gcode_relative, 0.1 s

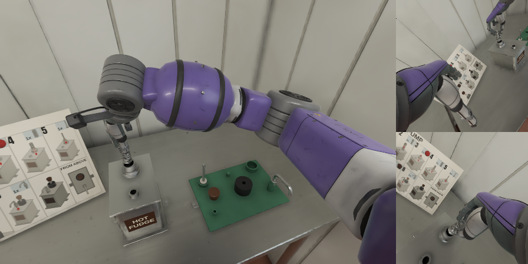R 513 -30 1098, 0 0 -100, 99 17 0, 18, tips 15 30 125, 24 62 126, 6 64 125, -10 43 56. L 392 332 1199, 0 0 -100, -90 44 0, 96, tips 15 12 123, 21 -106 124, 4 -106 125, -13 -107 122. Base. Head -27 38. Camera 109 -39 1422, 70 -35 -62, -45 -89 0

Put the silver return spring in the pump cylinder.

T1 G91 G1 X-0.5 Y-0.5 Z-4.6 A0.0 B0.0 C0.0 S2.5
